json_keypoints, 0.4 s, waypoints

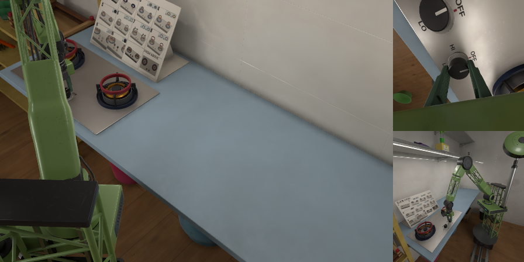R 728 205 901, -2 -3 -100, 69 -72 0, 38. Base. Camera -695 -393 2077, 72 2 -70, 3 -100 0
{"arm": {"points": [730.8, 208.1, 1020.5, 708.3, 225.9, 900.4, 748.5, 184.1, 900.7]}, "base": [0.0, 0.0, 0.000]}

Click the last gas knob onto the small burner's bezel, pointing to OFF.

{"arm": {"points": [730.6, 208.2, 1006.4, 711.4, 222.9, 886.3, 745.4, 187.5, 886.6]}}
